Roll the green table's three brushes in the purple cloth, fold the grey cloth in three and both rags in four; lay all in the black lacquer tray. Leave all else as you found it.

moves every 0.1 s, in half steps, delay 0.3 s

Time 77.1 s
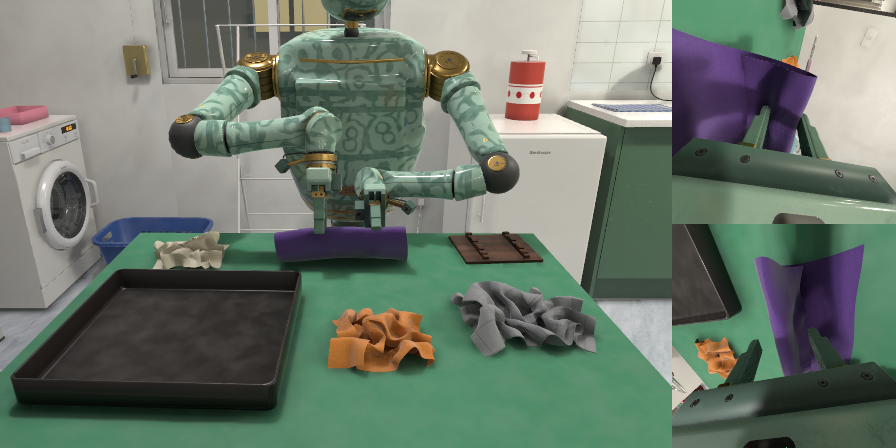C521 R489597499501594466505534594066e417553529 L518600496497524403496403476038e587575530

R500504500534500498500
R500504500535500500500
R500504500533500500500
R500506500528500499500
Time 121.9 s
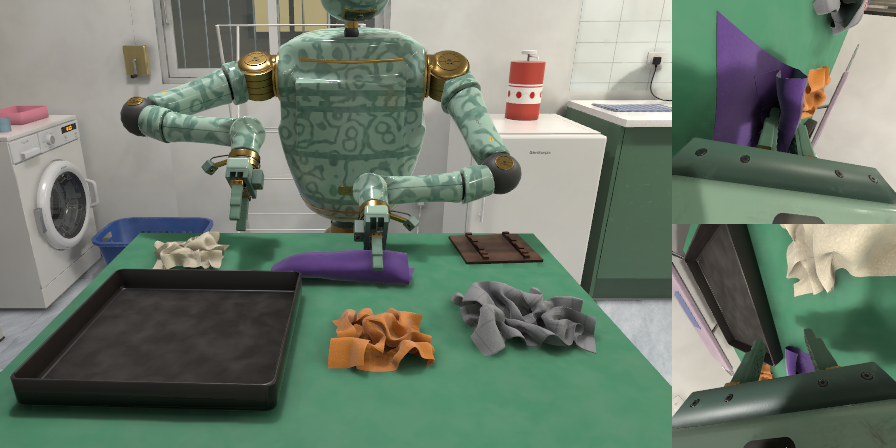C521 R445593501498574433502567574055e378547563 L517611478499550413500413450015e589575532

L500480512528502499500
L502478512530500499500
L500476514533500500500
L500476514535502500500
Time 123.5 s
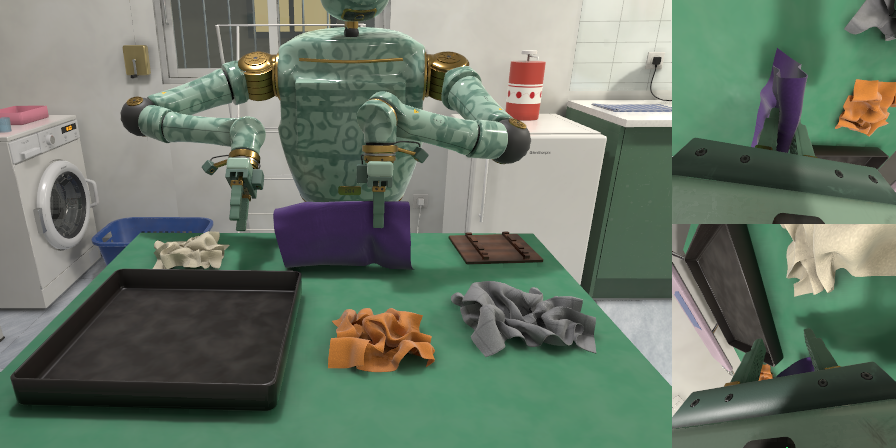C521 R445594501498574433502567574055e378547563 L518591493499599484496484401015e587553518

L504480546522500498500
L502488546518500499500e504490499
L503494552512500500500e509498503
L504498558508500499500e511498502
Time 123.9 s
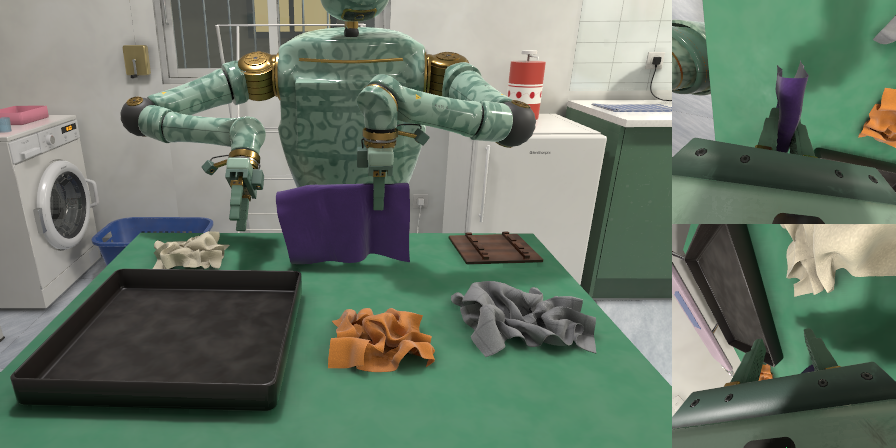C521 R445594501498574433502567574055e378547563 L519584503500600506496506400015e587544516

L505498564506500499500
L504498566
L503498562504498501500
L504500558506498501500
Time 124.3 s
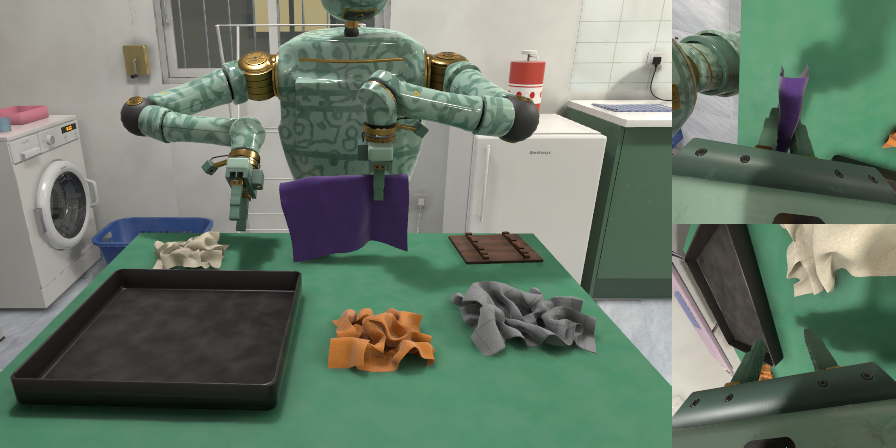C521 R445594501498574433502567574055e378547563 L519582514501599515496516401015e589542516

L504500544506500499500
L503500528
L500504510504502501500e500514502
L500512498506500501500e499522504
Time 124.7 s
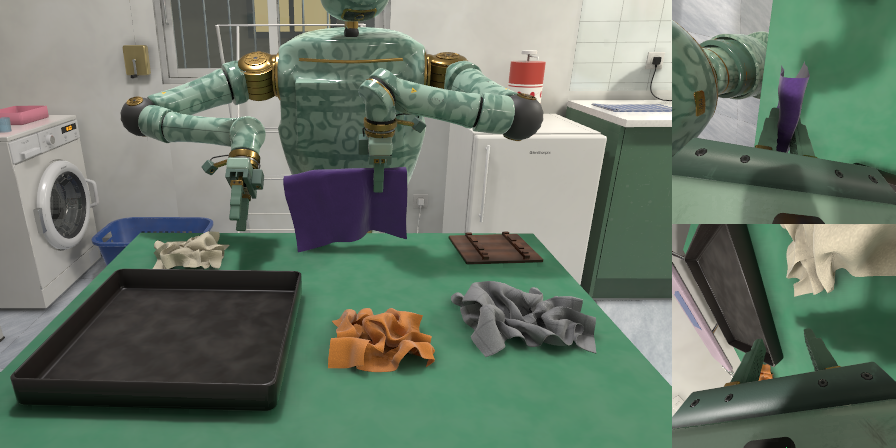C521 R445593501498574433502567574055e378547563 L520582528500598519497519402015e591541516

L500520488506500499500
L499526482506500499500
L499530480506500501500
L498530478506500501500
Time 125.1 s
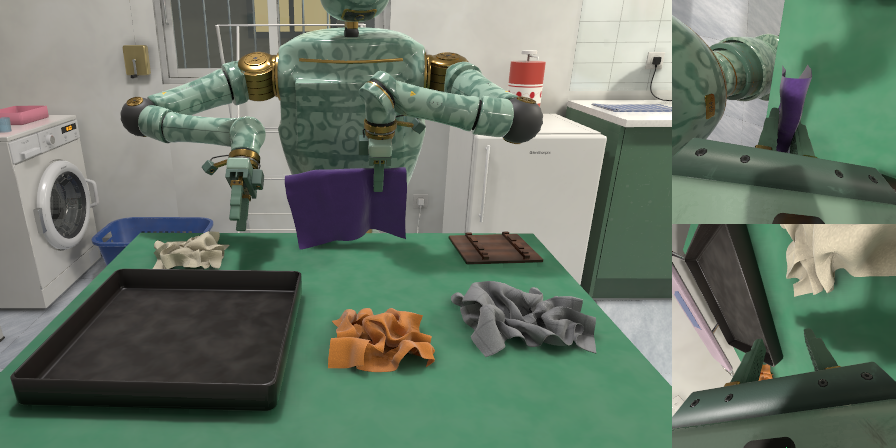C521 R445594501498574433502567574055e378547563 L521584531501597523496523403015e591543517

L498528476506500501500
L498526478506500501500
L500526478508500501500
L500524478508500501500
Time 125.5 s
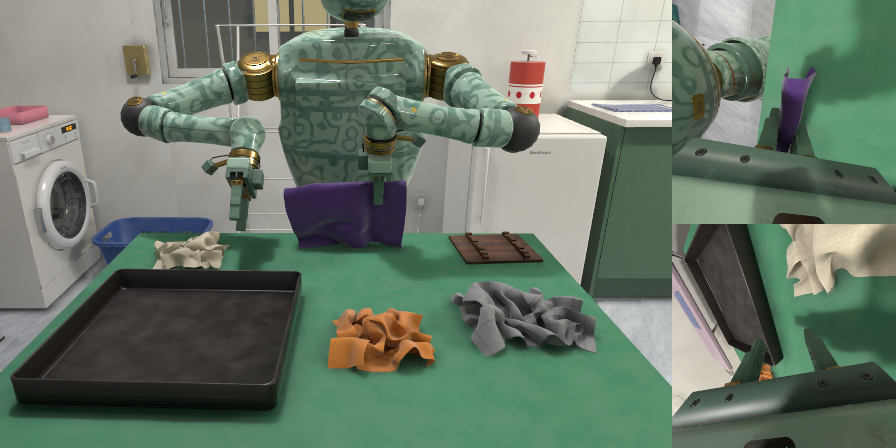C521 R445594501498574433502567574055e378547563 L520590526501596528496528404015e590548518

L498524476510500500500
L498524476510500498500
L498524478510500498500
L498522478510500500500
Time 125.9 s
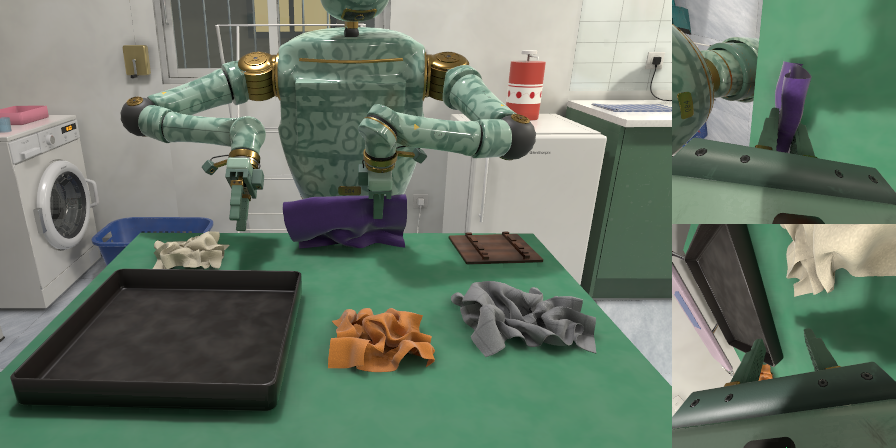C521 R445594501498574433502567574055e378547563 L520596521501594534496534406015e589553519

L499520480510500500500
L499520480510498500500e482518503
L499522480510500500500
L499522480512500500500
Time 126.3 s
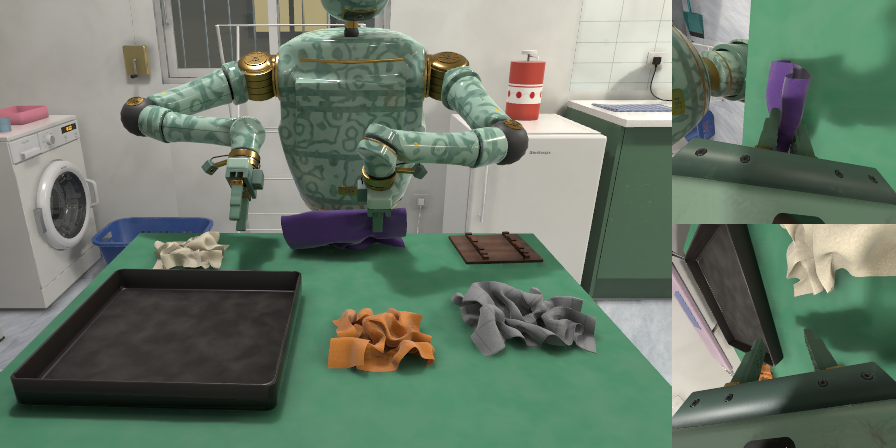C521 R445594501498574433502567574055e378547563 L520602516502590543496543410015e585555519

L499518480512500500500
L499516484510500500500
L500514488508500501500
L500510490506500499500
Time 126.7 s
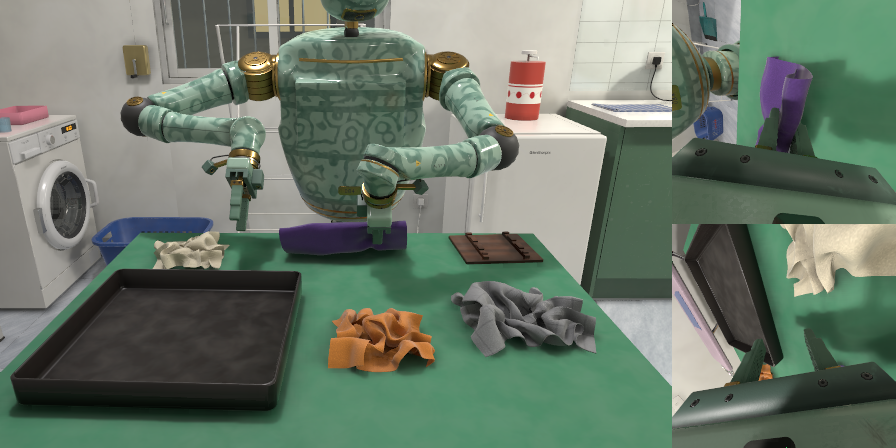C521 R445593501498574433502567574055e378547563 L519607511502586551497551414015e580558519

L499504494504500499500
hold
hold
L501478508490500502500
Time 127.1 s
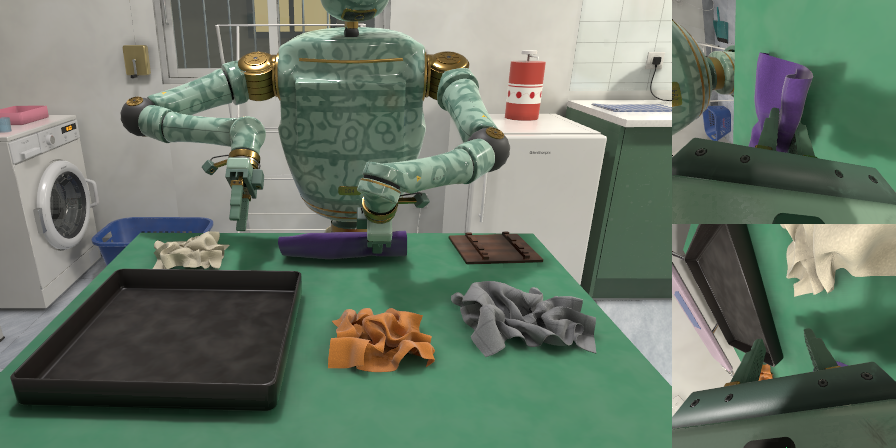C521 R445594501498574433502567574055e378547563 L519610508502582557497557418015e576559518

L500456514482500501500
L501438520478500502500
L502432524478500500500
L503432526478500500500
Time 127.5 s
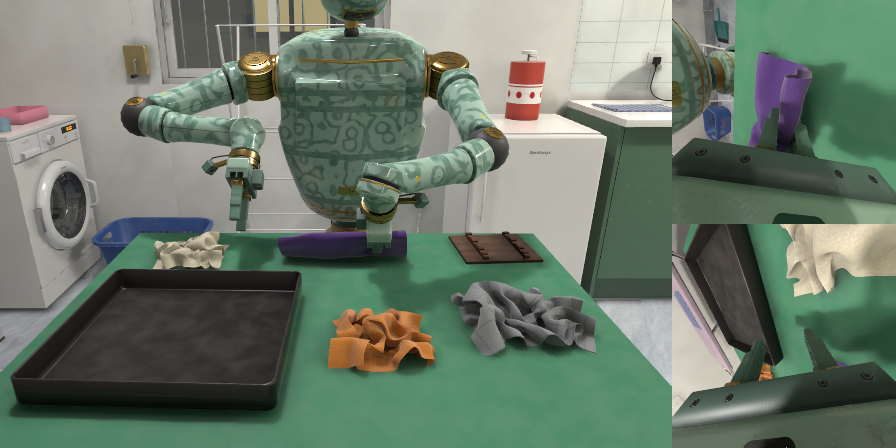C521 R445594501498574433502567574055e378547563 L519608508502583555497555417015e577558518

L503436528480500501500e526464496
L504442532482500501500e522468498
L503448538484500501500
L503452542486500500500
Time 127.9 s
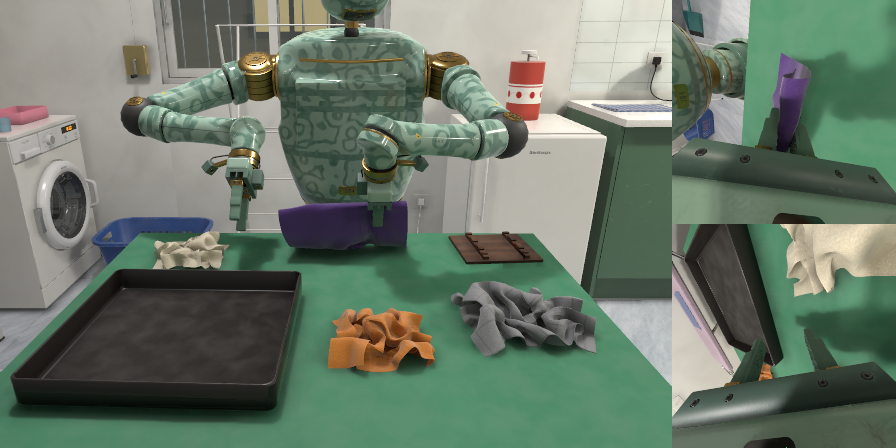C521 R445594501498574433502567574055e378547563 L519595513502592539497539408015e585550517

L502454544488500500500
L502458544490500500500
L504464544490500500500
L504470536492500501500
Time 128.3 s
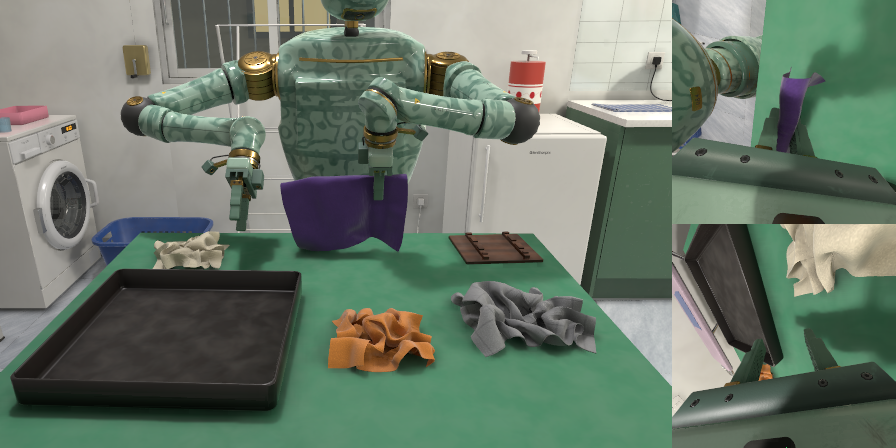C521 R445594501498574433502567574055e378547563 L520583521501596526496526404015e590542516

L503476528494500501500
L501488516
hold
hold
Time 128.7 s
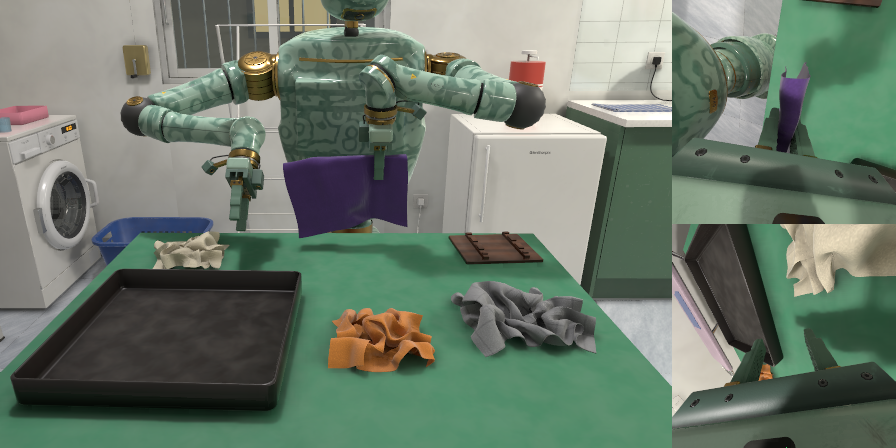C521 R445594501498574433502567574055e378547563 L521575529500598518496518402015e591534515

L500498500
hold
hold
hold
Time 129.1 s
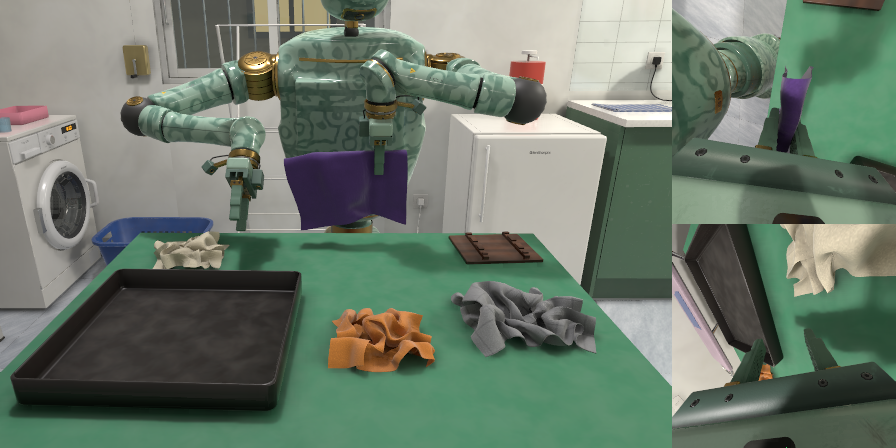C521 R445594501498574433502567574055e378547563 L521574531501598517496517402015e591533515

hold
hold
hold
hold
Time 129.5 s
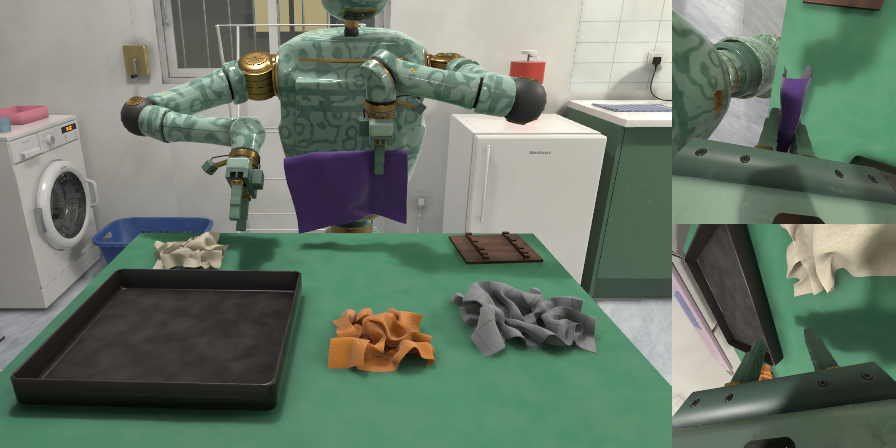C521 R445594501498574433502567574055e378547563 L521574531501599517496517402015e591533515

hold
hold
hold
hold
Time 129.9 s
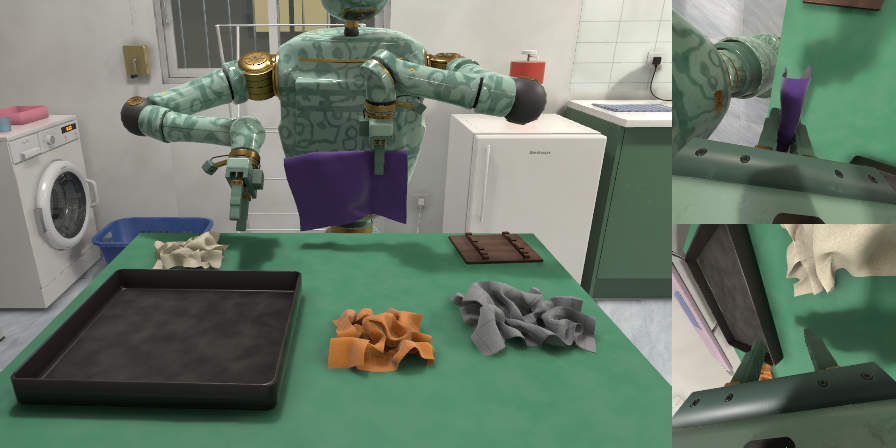C521 R445594501498574433502567574055e378547563 L521574531501599517496517402015e591533515

hold
hold
hold
hold
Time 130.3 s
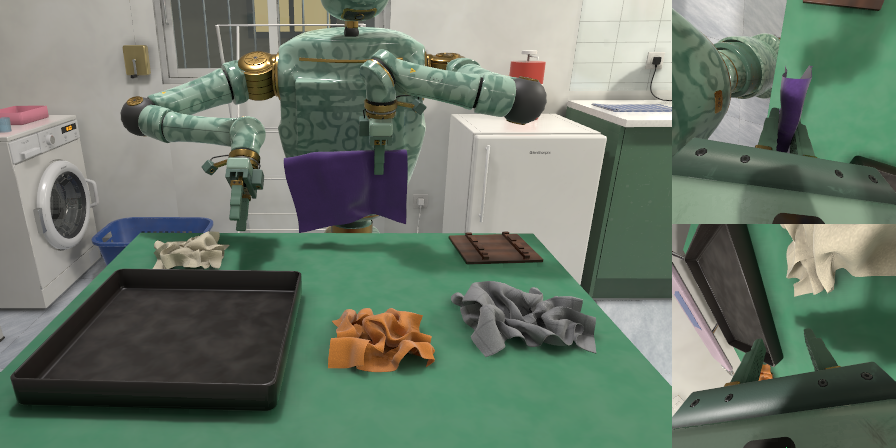C521 R445594501498574433502567574055e378547563 L521574531501599517496517402015e591533515

hold
L500510500e498516500
L500520500e498526502
L500526502
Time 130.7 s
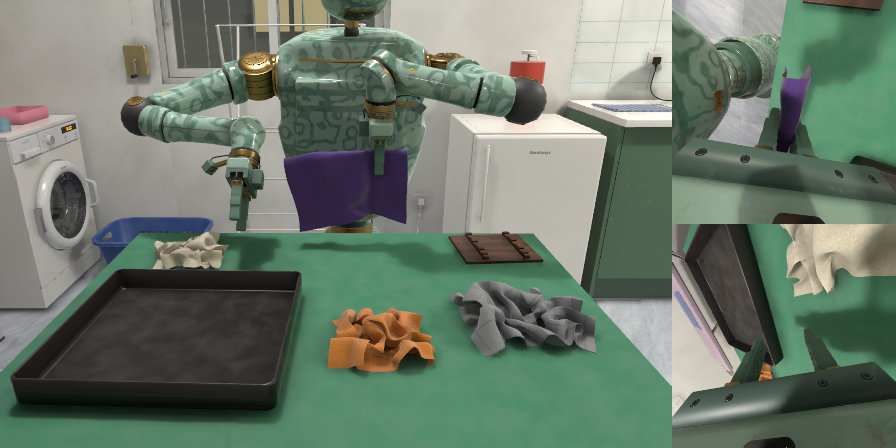C521 R445594501498574433502567574055e378547563 L521574531501599517496517402015e591533515

L500530500
L500530490
L498528476502500500500
L497526462506500501500
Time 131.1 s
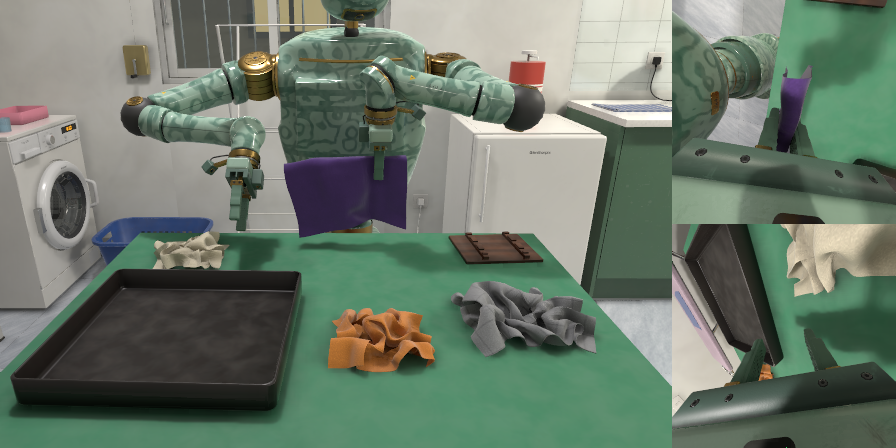C521 R445593501498574433502567574055e378547563 L521578531501598517496517402015e591537515

L498526452506500501500
L497526450506500501500
L496526452506500501500e486526502
L497526458506500499500e486526502
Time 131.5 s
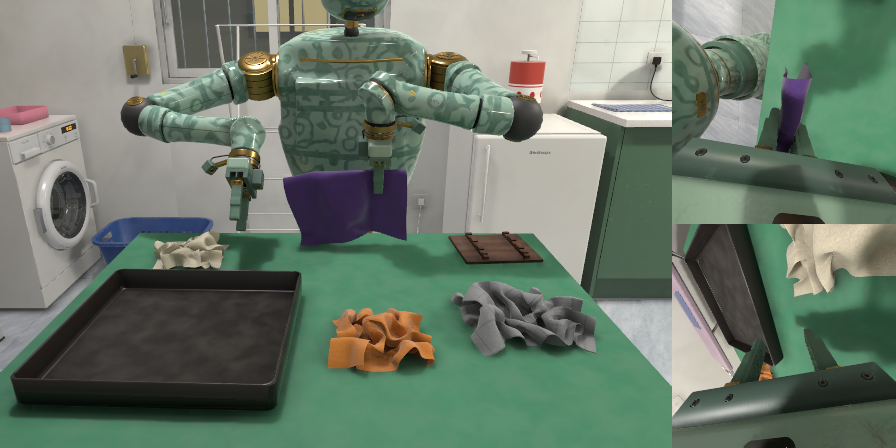C521 R445594501498574433502567574055e378547563 L520584526501598520496520402015e591543516

L498526464508500499500
L498524468508500501500
L499526472510500500500
L497526474510500500500
